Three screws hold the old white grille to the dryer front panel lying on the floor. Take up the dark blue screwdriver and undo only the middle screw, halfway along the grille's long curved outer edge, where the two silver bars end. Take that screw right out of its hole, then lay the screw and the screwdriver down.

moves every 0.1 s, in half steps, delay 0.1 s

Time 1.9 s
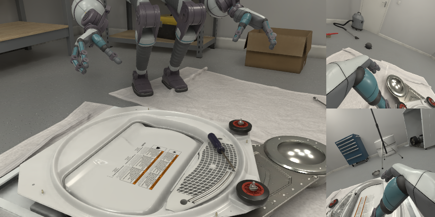C525 R445571501557559443433493426119t521486652i530630654m506630655e395520658 L587560541484562423401489512119t521513652i530370654m506370654e564532701

hold
R500506500e522512509 L500506500
R500520500e554534520 L500520500e500516500
R500536500e574554525 L500538500e498528499
R500546500e575558521 L500548500e496534501
R501550498e569556514 L500550500e494534500
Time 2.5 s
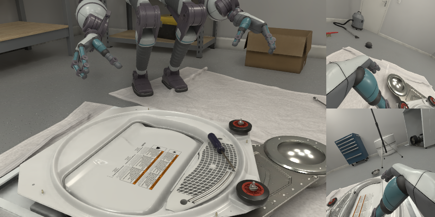C525 R444577501557559443433493426119t521486652i530630654m506630655e404526661 L587566541484562424401489512119t521513652i530370654m506370654e564535701

R501546498e556550508 L500546500e496532501
R501542498e548544508 L500542500e496530499
R500534500e544538506 L500534500e498526499
R499522502e540530507 L500522500e500518500
Re528514505
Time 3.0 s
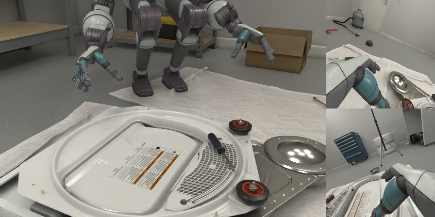C525 R444588500557559443433493426119t521486652i530630654m506630655e419539664 L587577541484562423401489512119t521513652i530370654m506370654e563544701

R500502500
hold
L500502500
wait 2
Li501500500m501500500
Li503500500m502500500
Lm503500500
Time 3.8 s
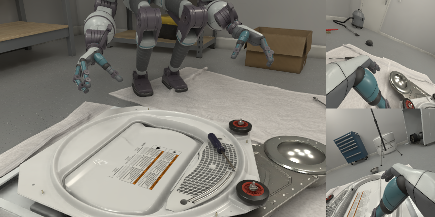C525 R445589501557559443433493426119t521486652i530630654m506630655e422541664 L587578541484562423401489512119t521514652i530370654m506370654e563544701

Li503499500
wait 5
Ri501500500m501500500
Ri503500500m502500500
Rm503500500
Ri503501500
hold
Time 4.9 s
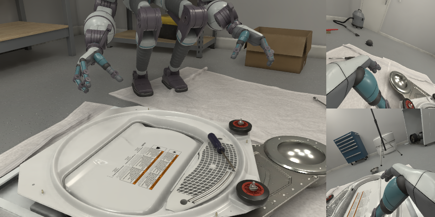C525 R445589501557559443433493426119t521486652i533629654m508630655e422541664 L587578541484562423401489512119t521514652i534370654m509370654e563544701

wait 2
L499500497500502500500i500501500
L493504483500512494500t500497501i500504501m500504500
L486508466500524487500t500493501i500507501m500507500
L480510447497538482500t500490501i500509501m500510500e603504469
L475512435497548478500t500489500i500510500m500511500e635500456
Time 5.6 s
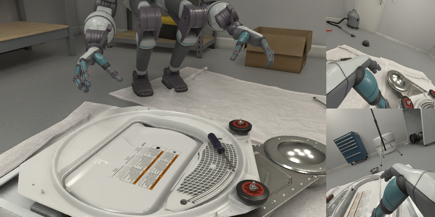C525 R445589501557559443433493426119t521486652i534630654m509630655e422541664 L585578537480563425402494521117t522511653i534374654m509373654e568545700

L473512428497552476500t500490500i500510500m500511500e649496440
L471512427500554475500t500489500i500510500m500511500
L470512425498556474500t500489500i500511500m500511500
L470514425497556476500t500488500i500511500m500511500
L470514425497554476500t500489500i500511500m500511500
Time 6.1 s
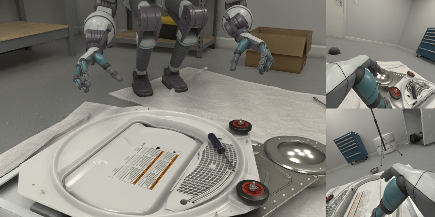C525 R445589501557559443433493426119t521486652i534630654m509630655e422541664 L577582519463569437423515562083t522494653i534390655m509390654e604544682

L471512427500554475500t500489500i500511500m500511500e616468385
L471510427499554477500t500490500i500511500m500511500e595470386
L473510430499552478500t500491500i500505500m500505500e580470385
L473510434499548478500t500498500i500504500m500505500e569468386
L475508441498544480500t500498500i500502500e562462388
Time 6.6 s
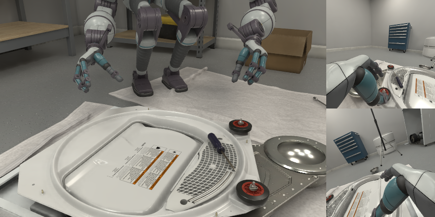C525 R445589501557559443433493426119t521486652i534630654m509630655e422541664 L568586501454577457465529589051t522478653i534407655m509407654e630538653

L475506443499540483500i500503500m500502500e558456389
L476506446499538483500t500491499i500506499m500504499e552452387
L475506448499538483500t500499500i500501500m501500500e545448384
L477508448499538483500i500499500m500499500e538444384
L477506448499536485500e533440382
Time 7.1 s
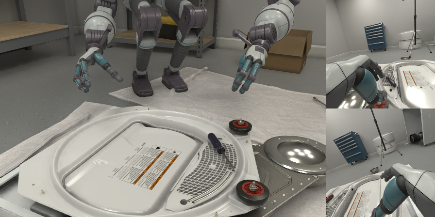C525 R445589501557559443433493426119t521486652i534630654m509630655e422541664 L562589487456585472504533594041t522472653i534412654m509411654e643528624

L477506450499536485500m500499500e527434380
L476506452501536484500e517430377
L475506449501536484500e505432377
L475508448499536483500e491440381
L474508445500538481500e475458391
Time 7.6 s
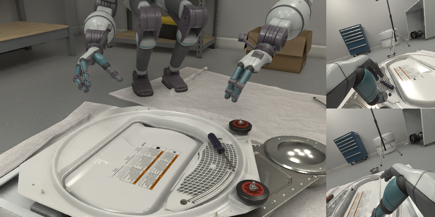C525 R445589501557559443433493426119t521486652i534630654m509630655e422541664 L556591474462591485539531587046t521475653i534409655m509409654e648512593

L470510437499544478500
L466512432499550477500
L462516430498552474500
L461520432498552474500
L465534440497550476500e402502400
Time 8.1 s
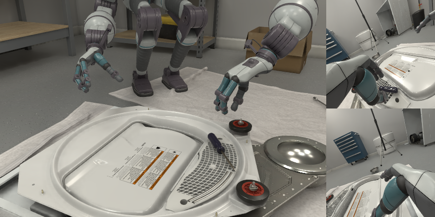C525 R445589501557559443433493426119t521486652i534630654m509630655e422541664 L549595458477597496575520562046t521476653i534409655m509409654e635509567

L473546447497546476500
L479552461499540478500
L482550471499532483500
L487542477498524487500
L490530484497518489500
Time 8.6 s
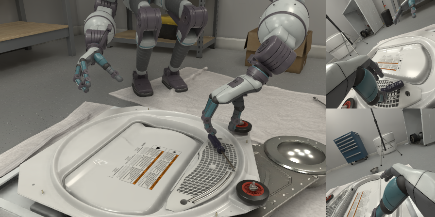C525 R445589501557559443433493426119t521486652i534630654m509630655e422541664 L543607446495600501596505527047t521476653i534409655m509409654e609511546

L494514492498510493500
L499504497
hold
hold
L500504500
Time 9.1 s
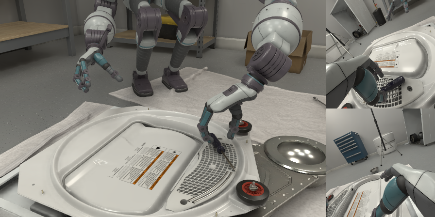C525 R444589501557559443433493426119t521486652i534630654m509630655e422541664 L541611444500600500598500519047t521476653i534409655m509409654e601512542

L503508499500502500500
L503512499
L503512499
L500512500
L501510498500502500500
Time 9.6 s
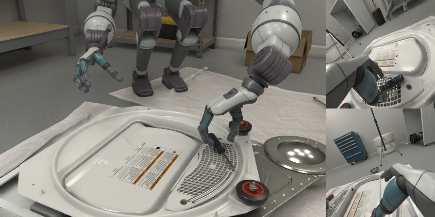C525 R445589501557559443433493426119t521486652i534630654m509630655e422541664 L542613444500600500598500518047t521476653i534409655m509409654e599513541

L503510499
L500512500
L500514500
L500512500
L502512501
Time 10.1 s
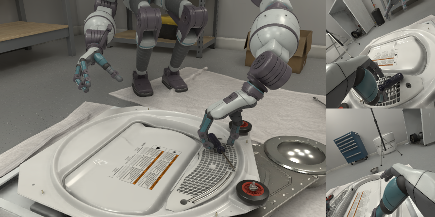C525 R445589501557559443433493426119t521486652i534630654m509630655e422541664 L542616443500600500599500517047t521476653i534409655m509409654e596514541

L502512501
L499512502
L500512500
L500512500
L498512499
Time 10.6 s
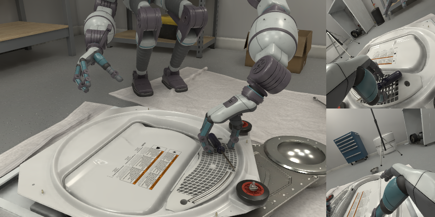C525 R445589501557559443433493426119t521486652i534630654m509630655e422541664 L542619444500600500598500517047t521476653i534409655m509409654e594515541

L500510500
L500510500
L500500500
Lt499500500
hold
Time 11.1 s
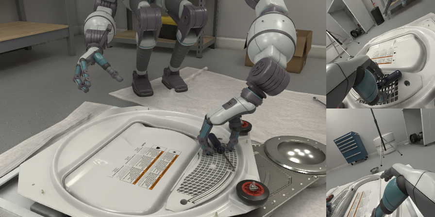C525 R445589501557559443433493426119t521486652i534630654m509630655e422541664 L542621444500600500599500517047t522476653i534409655m509409654e592516541

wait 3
Lt500497500i500503500m500502500
L502500501t500495500i500505500m500505500
Li500505500
Lt500496500i500505500m500505500
Lt500496500i500505500m500505500
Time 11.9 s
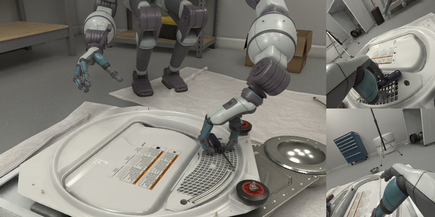C525 R445589501557559443433493426119t521486652i534630654m509630655e422541664 L542621444500600500599500517039t521472653i534413655m509412654e592516541

Lt500496500i500505500m500505500
Lt500496500i500505500m500505500
Lt500496500i500505500m500505500
Lt500496500i500505500m500505500
Lt500496500i500506500m500505500
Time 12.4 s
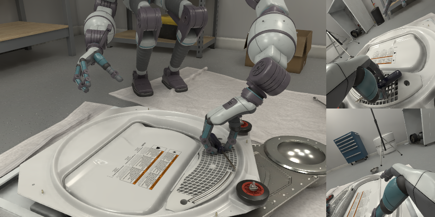C525 R445589501557559443433493426119t521486652i534630654m509630655e422541664 L542620444500600500599500517027t522467653i534420655m509420654e592516541

Lt500495500i500503500m500505500
Lt500501500i500500499m500505500
Lt500493499i499504499m500502499
Lt501485496i499508498m499505497
Lt502475492i498512496m499508495
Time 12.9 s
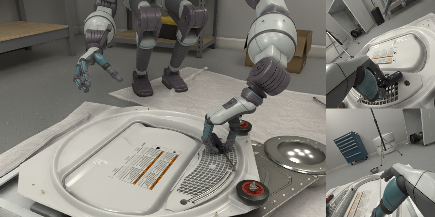C525 R445589501557559443433493426119t521486652i534630654m509630655e422541664 L542620444500600500599500517021t522466654i534424654m509425655e592516541

Lm499510495
Lt503476492i498512496m499512495
Lt503477493
hold
Lt504477493
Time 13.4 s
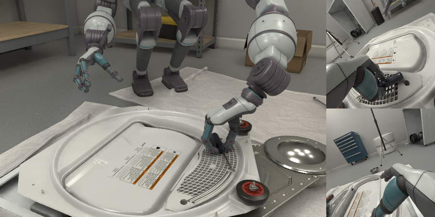C525 R445589501557559443433493426119t521486652i534630654m509630655e422541664 L542621444500600500599500517017t520463653i533426654m509424654e592516541

hold
hold
R511494491500496500500t500502501i500497501m500498500 L501486498502498501500
R525488481502490501500t500505501i500494501m500494500 L501470498503494503500
R537482470501486503500t500509501i500491501m500491500 L503452499503490505500
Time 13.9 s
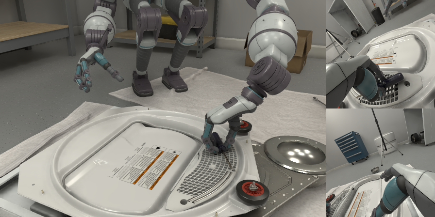C525 R446588499558559444434493425119t521487652i534629654m509629654e421541663 L542619444500600501598500518017t520463653i534426654m508424654e593516541

R545478464501482503500t500511501i500490500m500489500 L500442500504486508500
R553474461501480503500t500512501i500490500m500489500 L502432501507480511500e562478516
R556472458501478503500i500490500m500489500 L503428503510472514500
R559472456501476503500i500490500m500489500 L506444506511466516500
R559472454501476503500t500501498i500489500m500489500 L505466510513462519500
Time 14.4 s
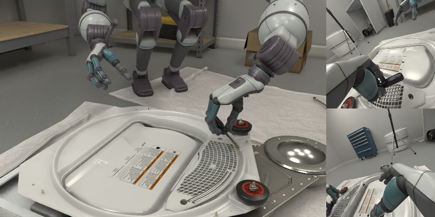C525 R460582490565561455448493415089t522503655i534612655m509613654e409544650 L542602444491599505593507537017t520463653i534426654m508424654e607511545

R557474454501476503500t500504499i500489500m500489500 L504484514512460521500
R557472454501476503500t500508500i500489500m500489500 L504486514512458521500
R557472454501476503500t500510500i500489500m500489500e443498393 L506486515512458521500e545508542
R559472454503478503500t500511500i500490500m500489500e448496390 L506486515512460521500e543504542
R559472454503478503500t500510500i500495500m500495500e454494386 L505488516512460521500e541504543
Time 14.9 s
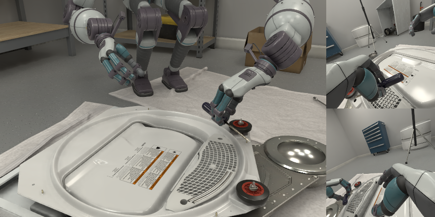C525 R476575478572563471468493405064t522511654i534595655m509596655e394546624 L543597448470595509571515569017t520463653i534427654m508424654e620513555

R559472454501476503500t500510500i500496500m500496500e461490384 L503488518512460521500
R557472454501476503500t500510500e465486383 L505488516512458521500
R559470454502476501500t500504499i500496499m500496499 L505486516512458521500
R559472454502478501500t500500499i500499500m501500500 L503486516512460521500
R557472454501478503500t500501500 L503488518513460519500
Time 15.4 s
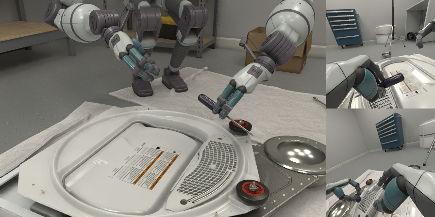C525 R492568467574566488489494401044t522524653i534589654m509589654e384544594 L543593452450587504537516592017t520463653i533427654m508425654e631513565

R554474457501480503500t500506500i500499500m500499500 L503488516513462517500e532476517
R549476461501480503500t501514499i499494499m499494499 L501488515511466516500e519508532
R549482466501482503500t500501500i500501500m500501500 L499490516511468518500e505548556
R555490468502480501500m500502500 L501490517511466518500
R558504477502482501500 L503490516511464516500
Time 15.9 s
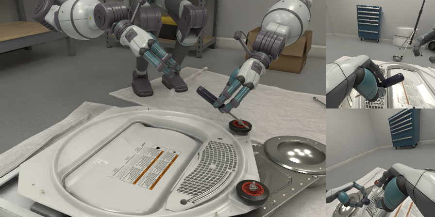C525 R506562457574568502507496400036t522530653i533587654m509588654e384539567 L543590456437578495503509600017t520463653i533427654m508425654e637513574

R548518489500486500500 L504490512510466516500e468584578
R540526499500488500500 L503492511506472513500e466570565
R533526502500490500500 L501496509506480508500e474548546
R528522503500494500500 L501496504504486506500
R522520503500496500500
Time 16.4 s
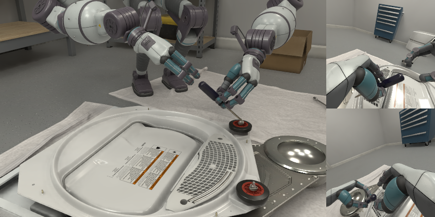C525 R517567455572568511519496402043t522526653i534590655m509590654e389538555 L543588458431571484478500598017t520463653i533427654m508425654e631531591

R514514503 Lt505476493
R506506502500498500500 L500500500
hold
hold
hold
R513514500498502499500t500503500i500497500m500498500
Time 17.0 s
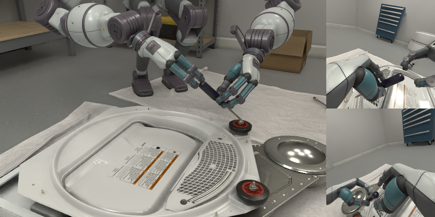C525 R520569456572568513521496402043t522526653i534590655m509590654e391539554 L543587458431571483476500597017t521463653i534427654m508425654e630533593

R527526502497504497500t500505500i500495500m500496500
R534534505497504495500
R534532505t500506499
R532528504t499500500 L499500502
R526522504500502500500t500503500i500498500m500499500
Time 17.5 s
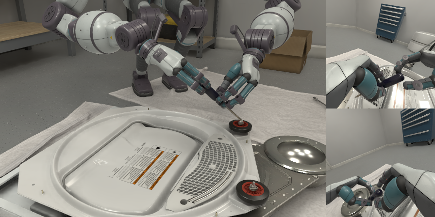C525 R526576456574567510519494402034t522531653i534585655m509586654e398544556 L543587458431571484476500597017t521463653i534427654m508425654e630533593

R520518504t501508499i499495499m500496499 L500500500
R514514503t500499500i500501500m500499500
R508508501i500502500
Rt499494501m500502501
R500500500
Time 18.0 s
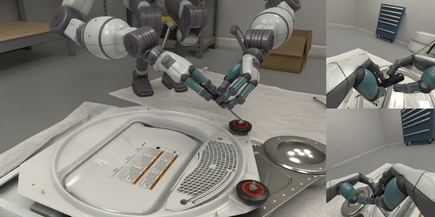C525 R531580457574567510518495402030t522533653i533584654m509584654e403548557 L543588458431571484476500597017t521463653i534427654m508425654e630533593

Rt500499500
Rt500502500i500499500m500498500
Rt500506500i500496500m500495500
Rt500505500
Rt500505500i500495500m500495500
Rt500504500i500495500m500495500
Rt500504500i500495500m500495500
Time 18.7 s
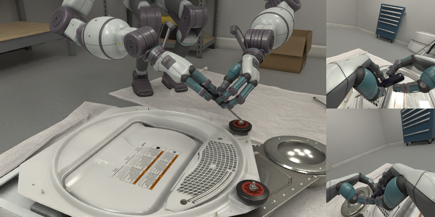C525 R531580457574567510518494402025t521535653i533581655m509580654e403548558 L543588458431571484476500597017t521462653i534427654m508425654e630533593

Rt500499500i500495500m500495500
Ri500498500m500495500
Ri500501500m500498500
Rt501512497i499496498m500497498
Rt502522494i499491497m500494496
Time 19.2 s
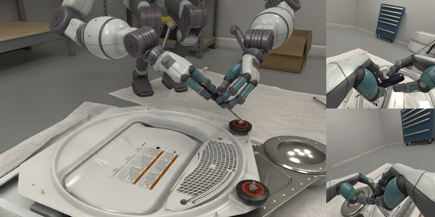C525 R531580457574567510518494402020t521535654i534577655m509574655e403548558 L543588458431571484476500597017t521462653i534427654m508425654e630533593

Rt502518495i499493498m500495497
Rt502517495i499492498m499493497
Rt502517495
Ri499491497m499492497
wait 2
Lt502488497i499506498m500506498
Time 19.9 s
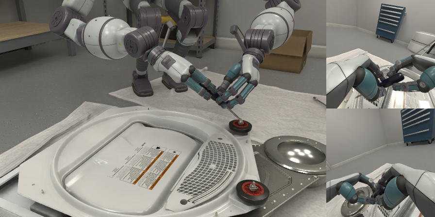C525 R531580457574567510518494402016t521539653i534576654m509574654e403548558 L543587458431571484476500597017t522462653i534426654m508425654e630533593

Lt501500500i500500501m500501500
Lt500501500i500499500m500499500
hold
Lt500500499i500499499m500499499
Lt500501500m500499500
Lt500504500i500495500m500495500
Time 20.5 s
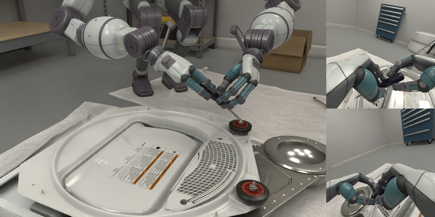C525 R531580457574567510518494402016t521539653i534576654m509574654e403548558 L543587458431571484476500597021t522465653i534424655m508423654e630533593

Lt500508500i500488500m500490500
Lt500510500i500487500m500488500
Li500489500m501490500
Lt500504500
Lt500501500
